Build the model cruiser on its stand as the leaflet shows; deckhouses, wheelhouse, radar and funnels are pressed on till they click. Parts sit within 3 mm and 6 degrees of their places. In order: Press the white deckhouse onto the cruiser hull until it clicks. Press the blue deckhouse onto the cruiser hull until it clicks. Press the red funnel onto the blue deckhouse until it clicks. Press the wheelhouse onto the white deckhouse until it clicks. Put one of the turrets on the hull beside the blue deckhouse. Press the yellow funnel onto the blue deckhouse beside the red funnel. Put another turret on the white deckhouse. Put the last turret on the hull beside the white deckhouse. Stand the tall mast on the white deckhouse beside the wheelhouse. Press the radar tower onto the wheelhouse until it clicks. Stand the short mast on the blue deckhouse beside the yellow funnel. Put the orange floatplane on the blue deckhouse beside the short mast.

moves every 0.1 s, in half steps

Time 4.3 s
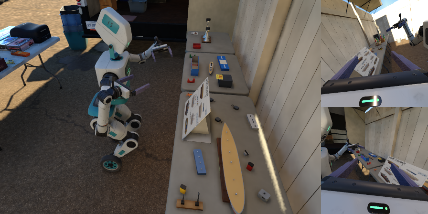C538 R466661524565507576576508435128e404728485 L502671630517507402403521485128e446718729

hold
R500496500 L500498500
R500488500e500488500 L500488500e500488500
R500478500e501478502 L500478500e500476500
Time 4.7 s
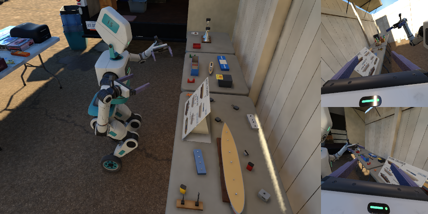C538 R466659524565507576576508435128e404727484 L502669630517507402403521485128e447717729

R500468500e499468503 L500468500e498466501
R500460500e500460500 L500458500e500460500
R500450500e500450496 L500450500e504454500
R500448500e501450493 L500448500e506454500
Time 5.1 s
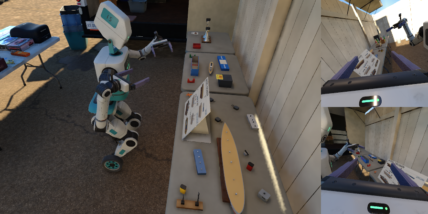C538 R466649524565507576576508435128e404718484 L502659630517507402403521485128e447708729

R500458500e501458497 L500458500e502458499
R500462500e501462502 L500462500e498462501
R500460500e501462502 L500462500e498460501
R500458500e500460500 L500458500e500460500
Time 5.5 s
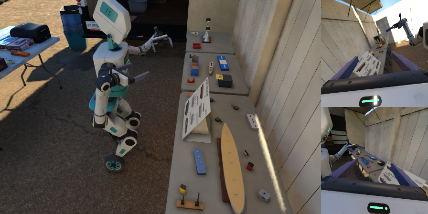C538 R466641524565507576576508435128e404708484 L502651630517507402403521485128e447698729

R500458500e500458500 L500458500e500460500
R500458500e500458500 L500458500e500458500
R500460500e500460500 L500458500e500458500
R500462500e499462503 L500462500e498462501
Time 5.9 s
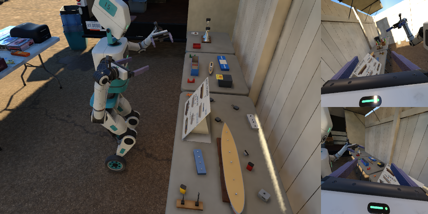C538 R466630524565507576576508435128e404699484 L502641630517507402403521485128e447689729

R500460500e498460501 L500460500e500460500
R500460500e500460500 L500460500e500460500
R500460500e500460500 L500460500e500460500
R500462500e501462502 L500462500e498460501
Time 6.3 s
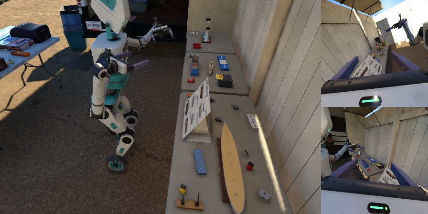C538 R466621524565507576576508435128e404690484 L502632630517507402403521485128e447680729

R500460500e500460500 L500460500e500460500
R500462500e500462500 L500462500e500462500
R500466500e499466503 L500466500e497464499
R500474500e498474510 L500476500e493470499
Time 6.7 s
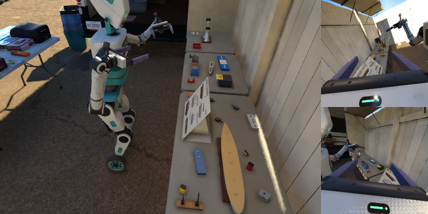C538 R466614524565507576576508435128e404682484 L502625630517507402403521485128e447672729

R500486500 L500486500e494482500
hold
hold
hold
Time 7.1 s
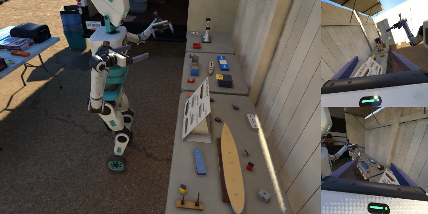C538 R466613524565507576576508435128e404680485 L502623630517507402403521485128e446670729

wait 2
B500500499
B500500494
B500500486
B500500478
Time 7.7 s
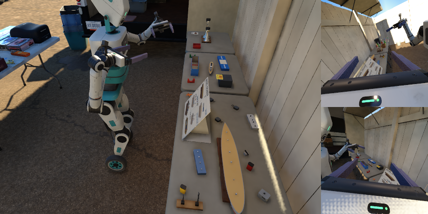C538 R464613522566507575574508433128e402680485 L502623628515507401403521487128e449669728

B500500471
B500500463
B500500456
R499500498 L501500497 B500500450
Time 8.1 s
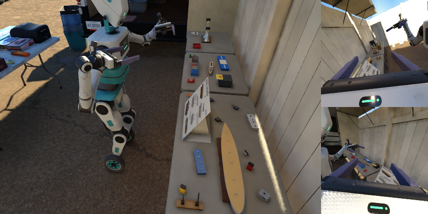C538 R454613515574507567566508426128e388680485 L503623616504507400402521498128e461669722

B500500445
B500500439
R498500501 B500500434
B500500430
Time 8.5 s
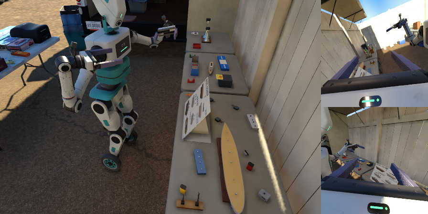C538 R436613506585507552552508415128e365680489 L503623596486507401404521516128e481669708

B500500426
B500500423
R499500499 L499498499 B500500421
B500500419
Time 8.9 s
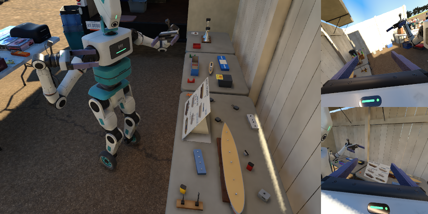C538 R414613500594507534533508406128e338680499 L498623574466507406409521535128e502669685

B500500418
B500500418
B500500419
B500500420
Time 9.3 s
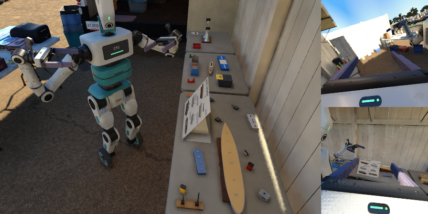C538 R382613500600507506505508400128e312680517 L483623547441507420422521559128e518669656

L500500500500500500500 B500500422
B500500425
B500500429
L502500502 B500500433
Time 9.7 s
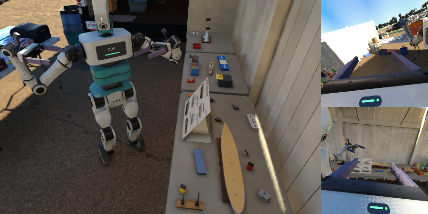C538 R357613506598507483482508402128e293680539 L467623528424507436438521576128e525669626

B500500438
R502498500 B500500443
B500500449
B500500455
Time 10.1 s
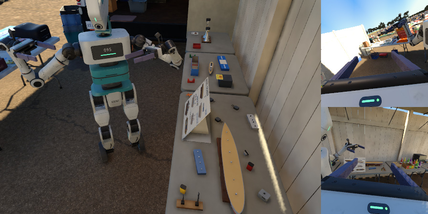C538 R339612514594507466465508407128e282680559 L451623517413507450453521586128e526669603

B500500462
L502500500 B500500469
B500500476
R502500498 B500500484
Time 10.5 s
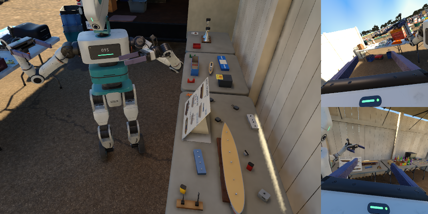C538 R330612520590507456456508411128e277680570 L442623512409507459461521590128e525669590

L502500502 B500500492
R502500500 B502500498
B508500500
B517500500
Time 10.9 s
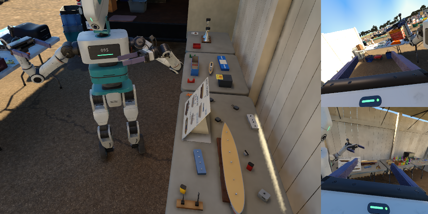C538 R329612520589507455455508411128e277680571 L441623511408507460463521590128e525669588

B526500500
B534500500
B541500500
B548500500
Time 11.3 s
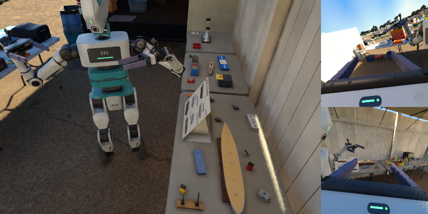C538 R332612506589507455455508411128e280680557 L444623497408507460463521590128e528669574

B554500500
B559500500
B563500500
B566500500
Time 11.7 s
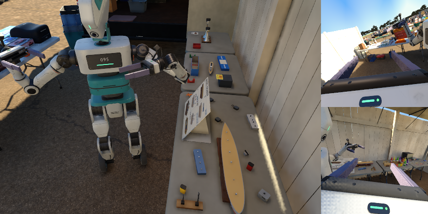C538 R338612481589507455455508411128e286680532 L449623472408507460463521590128e533669549

B568500500
B569500500
B568500499
B566500499
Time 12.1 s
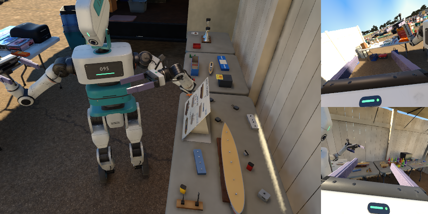C538 R344612455589507455455508411128e292680502 L455623445408507460463521590128e540669519

B564500500
B561500500
B556500500
B550500500
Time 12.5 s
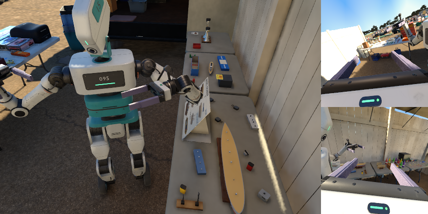C538 R349613427589507455455508411128e298680476 L461623418408507461463521590128e545669492

B544500500
B537500500
B529500500
B521500500
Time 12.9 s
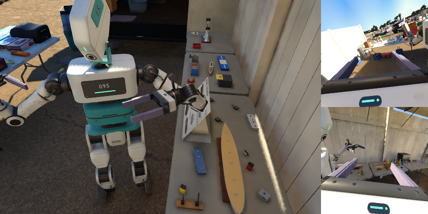C538 R353613409589507455455508411128e301680459 L465623400408507461463521590128e549669476

B512500500
B504500501
B500500506
B499500515
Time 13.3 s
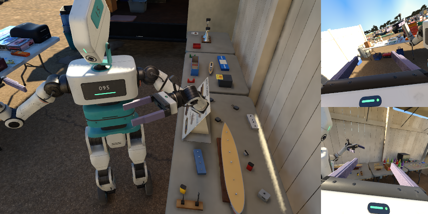C538 R355612405589507455455508411128e302680455 L466623396408507460463521590128e550669474

B500500525
B500500534
R502500498 L502500500 B500500542
R502500500 B500500549
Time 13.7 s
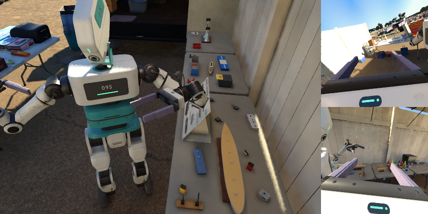C538 R364612399593507465464508407128e306680444 L476623401413507451453521586128e551669487

B501500556
B501500563
B500500569
L502500502 B500500573
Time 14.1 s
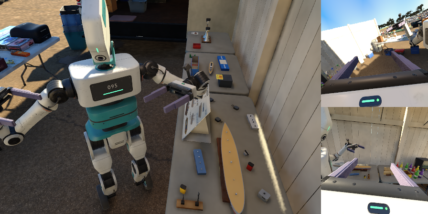C538 R383613389598507483483508402128e318680423 L493623413424507435438521575128e550669511

R500500500 L502500502500498500500 B500500576
B500500579
B500500580
B500500580
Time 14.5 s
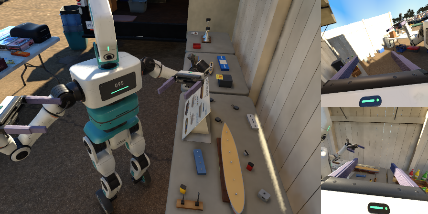C538 R409613383599507507507508401128e338680400 L510623433442507419421521558128e542669542

B500500579
B500500577
B500500573
B500500569
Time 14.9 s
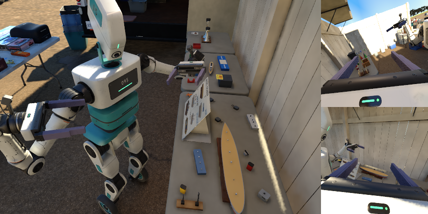C538 R436613384595507531530508405128e362680383 L522623455463507407410521537128e527669570

L498500499 B500500564
B500500558
B500500550
B500500543
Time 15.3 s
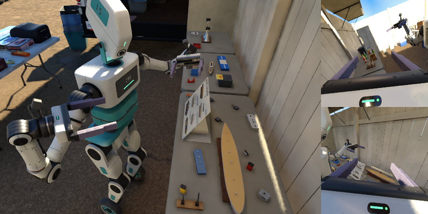C538 R455613388588507547547508412128e383680374 L527623474481507402404521521128e512669587

L499500499500502500500 B500500535
R497500500 B500500526
L500500497 B500500516
B500500507
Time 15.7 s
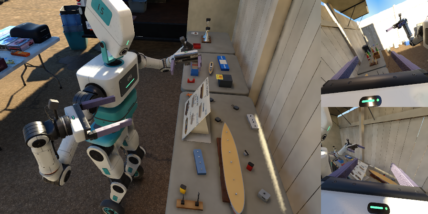C538 R464613391584507554554508416128e393680372 L528623483488507401403521513128e504669594

R499500498
hold
hold
hold
E505502
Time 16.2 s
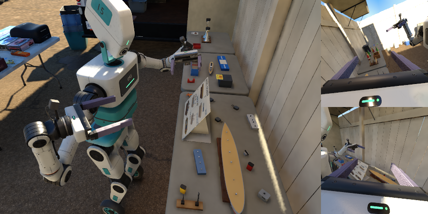C538 R464613391584507554554508416128e393680372 L528623483488507401403521513128e504669594

E526509
E557520
E589532
E610539
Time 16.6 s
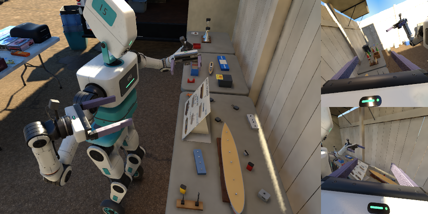C538 R464613391584507554554508416128e393680372 L528623483488507401403521513128e504669594

E613541
E598535
E566524
hold
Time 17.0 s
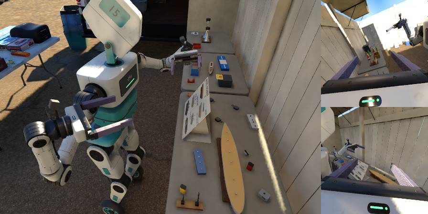C538 R464613391584507554554508416128e393680372 L528623483488507401403521513128e504669594

hold
hold
hold
hold
hold
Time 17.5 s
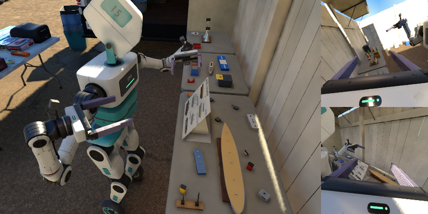C538 R464613391584507554554508416128e393680372 L528623483488507401403521513128e504669594

R514508498 L510510504
R530516496498502500500 L524522512
R556530494496506500500 L544540520
R580544492494508498500 L560554528
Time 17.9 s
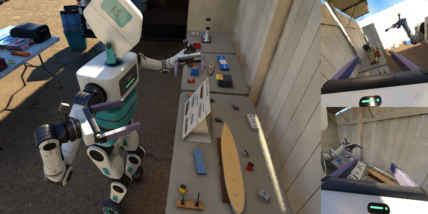C538 R473617390585508552552506415128e394681373 L535630486488507401403521513128e502672594

R594550488494512496500 L570564534
R598550486496514496500 L574568536
R598550486502514496500 L576568534
R598550486508512498500 L576570534
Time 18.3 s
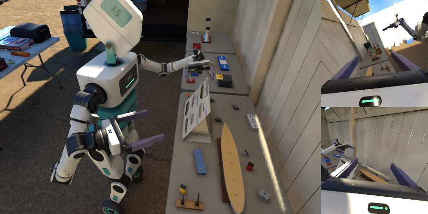C538 R494629388589506544544504410128e396686376 L552644494488506401403521513128e501677591

R598552488514512506500 L576570534
R596554488518512516500 L576568536
R588552488518512524500 L574568536
R578550488514512530500 L572566534
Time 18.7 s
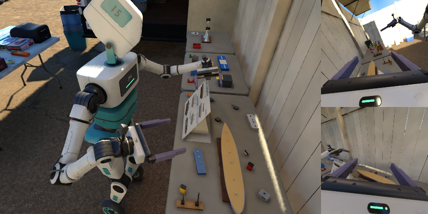C538 R515640385591513538535521409128e398683373 L568660502488506401403521514128e505678585

R568544490510514534500 L564558530
R560540490506514536500 L554548524
R550534490502512534500 L536532516
R542530490498512530500 L520518510
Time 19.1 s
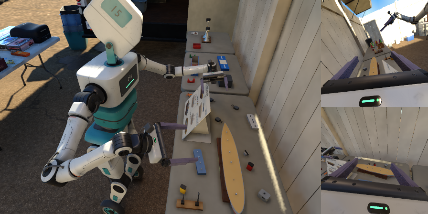C538 R527649384588535531521531407128e402665361 L578669507488507401403521513128e511674578

R536528488496514528500 L510510504
R534528486496514526500e562480488 L506504502
R536528488494512526500e582510498
R540532490492514530500e598510504
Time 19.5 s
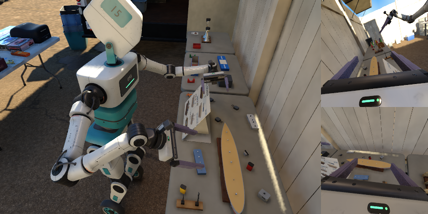C538 R535656382581554521505530405128e414658358 L579669507488507401403521513128e512674578

R542530490488516532500e604498508
R544532490486516532500e602486512
R544532488486516530500e594480516
R546532488486518530500
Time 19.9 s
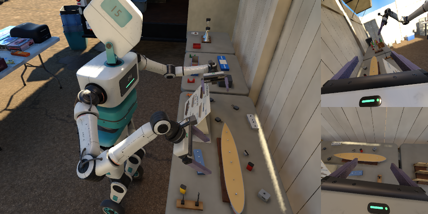C538 R545663379567574506487519403128e436656360 L579669507488507401403521513128e512674578

R548534488486520530500
R552536488486520528500
R556538488486518528500
R558538490488516522500
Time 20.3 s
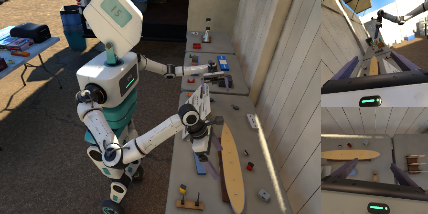C538 R557671377549587489471505404128e458650369 L579669507488507401403521513128e512674578

R556536492492512514500
R544526492496506506500
R530516494498502502500
R514508498
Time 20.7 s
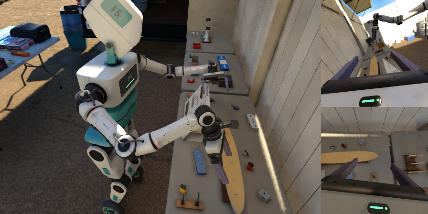C538 R565676375543589484466500406128e468647377 L579669507488507401403521513128e512674578

R506504500
hold
hold
L500488492500498498500
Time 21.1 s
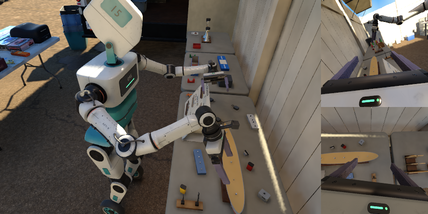C538 R566676375544589484467500406128e468647377 L579669507488507401403521513128e512674578

L502476484500494494500
L504468478502486486500
L506462476502478480500
L506460476502474476500
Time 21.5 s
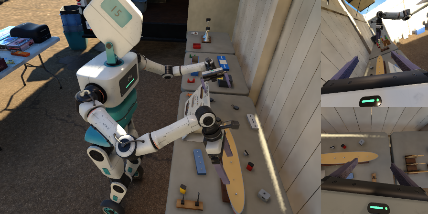C538 R566676375544589485467500406128e468647377 L580663502499509400405530504128e509676581

L508460476502474474500
L508460474500474474500
L508460476500472474500
L508460478502472474500
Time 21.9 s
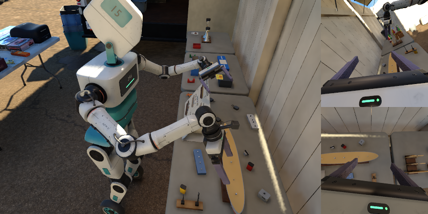C538 R566676375544589485467500406128e468647377 L582653496524508403416551483128e503680586

L508458478502474474500
L508458476502474474500
L508460476502472474500
L506458478502472474500
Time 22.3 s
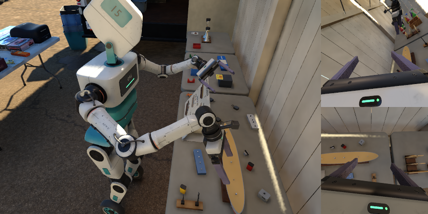C538 R566676375544589484467500406128e468647377 L583644491545503411433567468128e500680589

L506456480502474474500
L506456480502474474500
L504458478502474474500
L504458478502474474500
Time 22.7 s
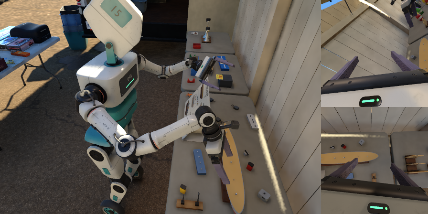C538 R565676375544589484467500406128e468647377 L584634486561494421455579458128e501680587

L506456480502474474500
L506458482502476476500
L504462484500480482500
L504468486500486488500
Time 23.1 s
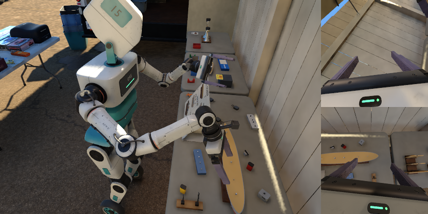C538 R566676375544589484467500406128e468647377 L585625482572484432475585453128e503688572

L502476490500492494500
L500490494
hold
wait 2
L502500502
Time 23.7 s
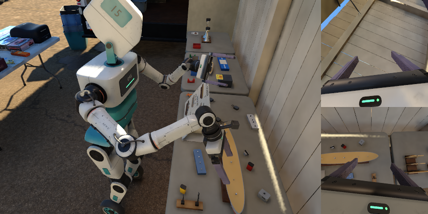C538 R566676375544589485467500406128e468647377 L585623481573482434477585452128e504689567

L504492504502498494500
L508478510506494484500
L510464516510488472500
L510450524516484460500
